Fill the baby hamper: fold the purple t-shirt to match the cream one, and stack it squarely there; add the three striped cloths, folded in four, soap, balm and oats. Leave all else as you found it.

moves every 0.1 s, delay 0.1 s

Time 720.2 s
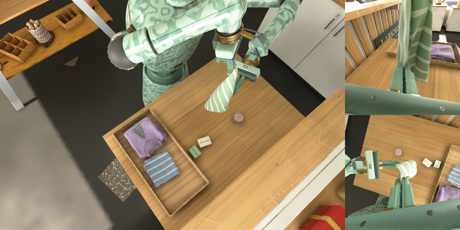C571 R546648339529595489462500407002e464624335 L558697339450531419423526558002e627671443

hold
hold
hold
hold
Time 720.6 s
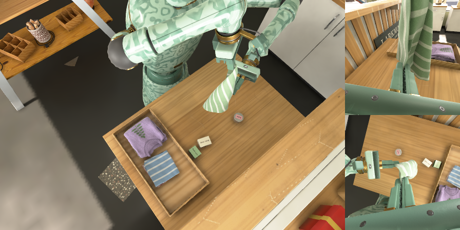C571 R546648339529595489462500407002e464624335 L558697339450531419423526558002e627671443

hold
hold
hold
hold
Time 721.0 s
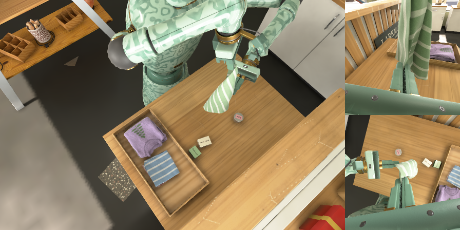C571 R546648339529595489462500407002e464624335 L558697339450531419423526558002e627671443

hold
hold
hold
hold
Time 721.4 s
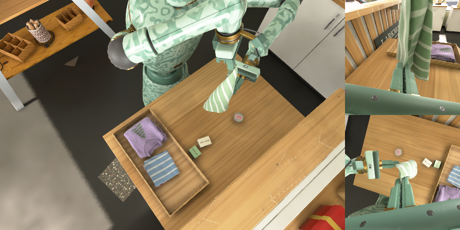C571 R546648339529595489462500407002e464624335 L558697339450531419423526558002e627671443

hold
hold
R495501501500495503500 L500499505503501497500
R490503502500491506500 L501498509507502495500
R486504503500490507500 L503497513509502495500
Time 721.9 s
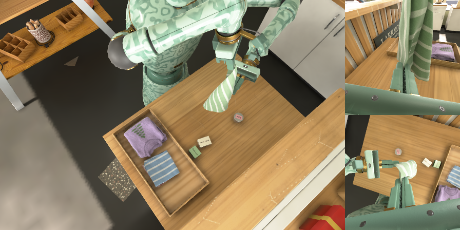C571 R545649339527596490465500406002e464624335 L558697340450533420424526559002e627669444

R484505503500490508500 L504496515510502495500e492466510
R484506503500490508500 L503495516510503494500
R484507502499490508500 L502495517510503494500
R484508502499489507500 L502494517509503495500
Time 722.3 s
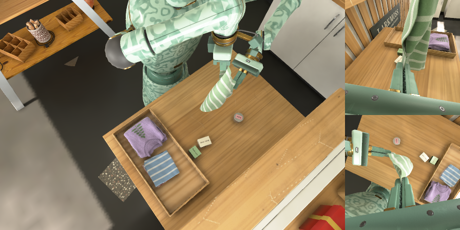C571 R539651340518598493480497402002e462623336 L560695346450548427428523565002e624656447

R484509502500489507500 L502492516509503495500
R485510502500490508500 L502492515510503495500
R485510501500490508500 L503491515510503495500
R485511502500490508500 L503491516509503495500
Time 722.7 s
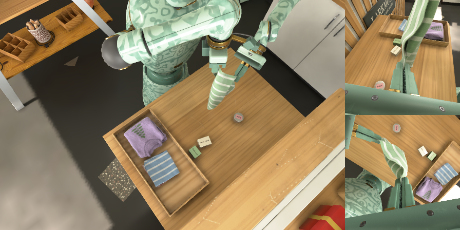C571 R533655341508599494496495400002e460623335 L561693353452561437432519571002e623653451

R486511502500490508500 L501490516509503495500
R487512503500489507500 L501489515509503495500
R487513503500489507500 L501489514510503495500
R487513503500490507500 L500489513510503494500
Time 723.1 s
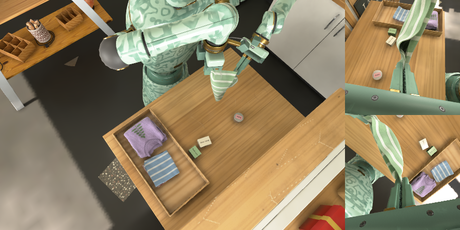C571 R527660341498600495512495401002e458623335 L562688360454572448436514576002e622650453

R488513503500490508500 L499488513509502494500
R489513503500490508500 L498488513509502495500
R491513504500490507500 L498489513509503495500e495490493
R491514506500489507500 L497489513510503495500e495490491
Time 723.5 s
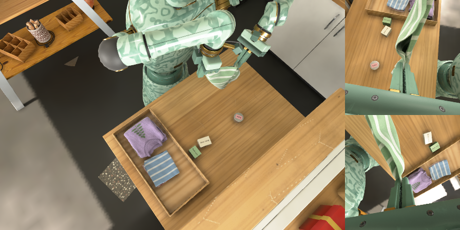C571 R522666342488599494528497404002e458624334 L562684365458582460440508579002e619644452

R491514507500489507500 L496489513510503495500e494490490
R491514507500490508500 L495488513509503495500e494492489
R492513506500490508500 L495488512509502495500e493491489
R493511506500490507500 L496491510509502495500e493491487
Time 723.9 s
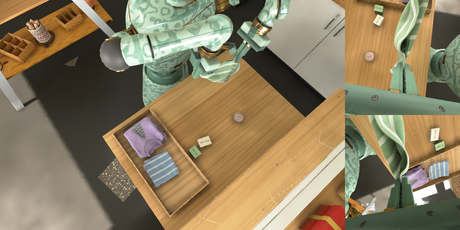C571 R518672345478597491542501409002e459624334 L560679371463589473444502583002e617640448

R494508505500490506500 L497493509509503495500e495494486
R496504503500494504500 L498496505506502497500e497497490
R498501501500498502500
R499500500
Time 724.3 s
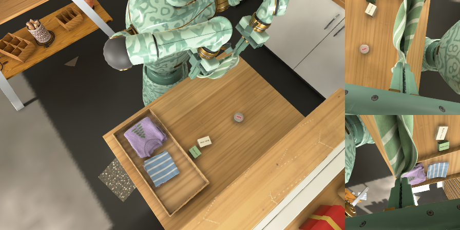C571 R516676347472595487554505416002e461623335 L559676374468594485446495584002e615637443

hold
hold
hold
B498501501
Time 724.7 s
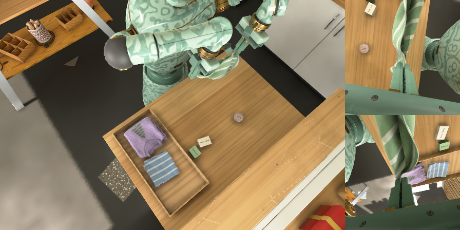C571 R516676347471595487554505416002e461623335 L559676374468594485446495584002e615637443

B488504504
B474507509
B460510515
B451512519
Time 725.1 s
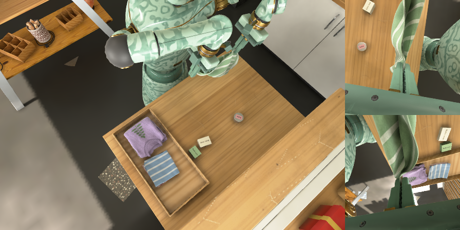C571 R516677352471595488555506416002e461624340 L559676380468594486445494584002e613637450

B446514520
B447514520
B453512518
B463509514
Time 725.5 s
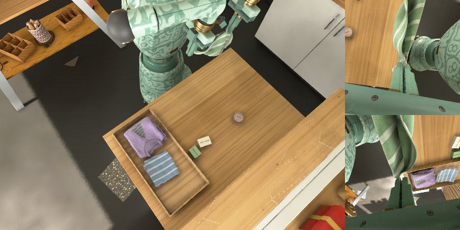C571 R514676376472595485559505420002e460623360 L555676407470594483441495580002e606637479

B476506509
hold
hold
hold
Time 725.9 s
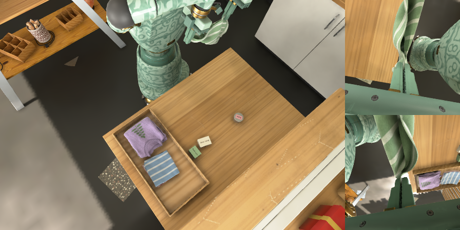C571 R512676388473595484562505422002e459623370 L552676420470594482438495578002e601637493

hold
hold
hold
hold
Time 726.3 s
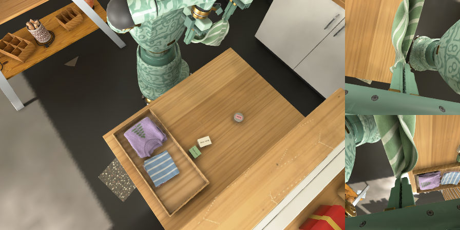C571 R512676388473595485562505421002e459623370 L552676419470594482438495579002e601637493

hold
hold
hold
hold
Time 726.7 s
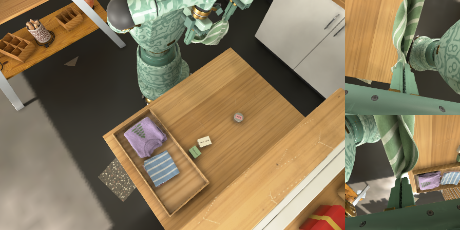C571 R512676387473595485562505421002e459623370 L552676419470594482438495579002e601637493

R492508507503500502500 L493508507503500502500
R485517513505500504500 L487516514506500504500
R482521515506500505500 L484520517507500505500
R483519514507500505500 L485518516506500505500
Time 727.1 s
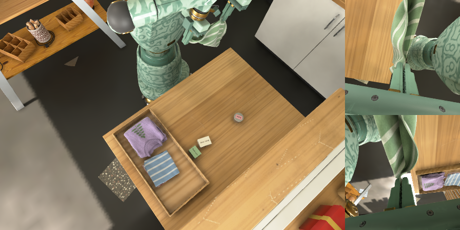C571 R509680390470595488562510422002e459626368 L550679422468594486438490578002e602639493

R489512509 L491511511504500503500
R495504503
hold
hold
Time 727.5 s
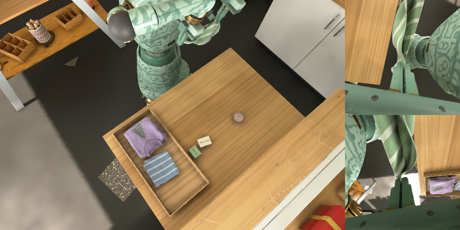C571 R505685394466594494561517423002e459630364 L546684426463593491439483577002e603641493

hold
hold
hold
hold
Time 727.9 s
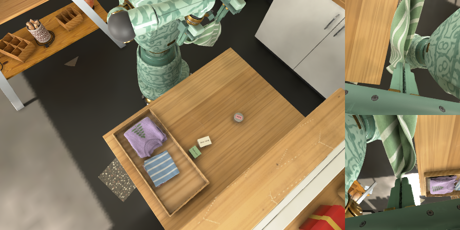C571 R505685394466594494561517423002e459630364 L546684426463593492439483577002e603641493

R498500500500500501500 L500500501
R497501500 L501501503501500501500
R496502499501500501500 L502502504
R495502499501500501500 L502502505501501501500
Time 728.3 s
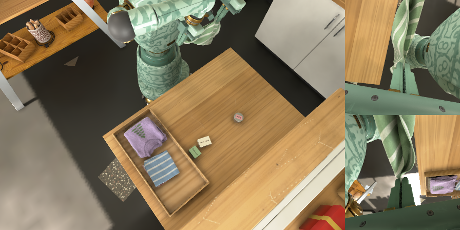C571 R504685394466594494561518423002e458630364 L546685426463592492439482577002e604642493

R500499501499500500500 L499499500500500500500
R502498501499500500500
L500498500500500499500
R499500500
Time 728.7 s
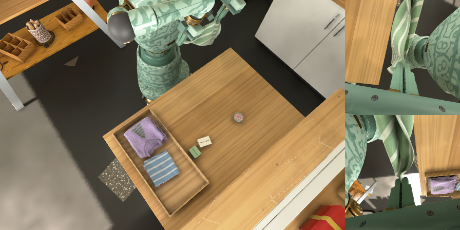C571 R504686394466594495561518423002e458630364 L546685427462592492439481577002e604642493

hold
hold
hold
hold
